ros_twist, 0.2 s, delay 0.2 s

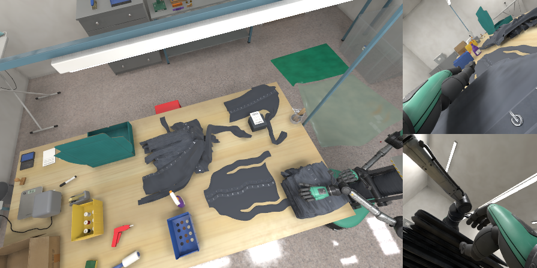R 414 -49 184, 97 16 -16, 16 2 99, 41, tips 15 19 124, 21 75 126, 4 75 125, -12 76 122, -27 77 109. L 645 -27 151, 43 -3 -90, -90 3 -43, 0, tips 64 -95 79, 23 -81 105, 4 -83 111, -13 -79 106, -32 -68 91. Base. Camera 1222 72 1450, 0 -44 -90, -99 15 -8

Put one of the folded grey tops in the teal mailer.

right_twist: {linear: {x: 0.023, y: 0.003, z: 0.002}, angular: {x: 0.00, y: 0.00, z: 0.00}}
right_gripper: {position: 0.041}
right_thumb: {thumb_x: 0.000, thumb_y: 0.000, thumb_z: 0.000}
right_index: {index_x: 0.000, index_y: 0.000, index_z: 0.000}
right_middle: {middle_x: 0.000, middle_y: 0.000, middle_z: 0.000}
right_ring: {ring_x: 0.000, ring_y: 0.000, ring_z: 0.000}
right_little: {little_x: 0.000, little_y: 0.000, little_z: 0.000}
left_twist: {linear: {x: 0.000, y: 0.000, z: 0.000}, angular: {x: 0.00, y: 0.00, z: 0.00}}
left_gripper: {position: 0.000}
left_thumb: {thumb_x: 0.000, thumb_y: 0.000, thumb_z: 0.000}
left_index: {index_x: 0.000, index_y: 0.000, index_z: 0.000}
left_middle: {middle_x: 0.005, middle_y: -0.005, middle_z: 0.000}
left_ring: {ring_x: 0.000, ring_y: 0.000, ring_z: 0.000}
left_little: {little_x: 0.000, little_y: 0.000, little_z: 0.000}
cmd_vel: {linear: {x: 0.000, y: 0.000}, angular: {z: 0.00}}
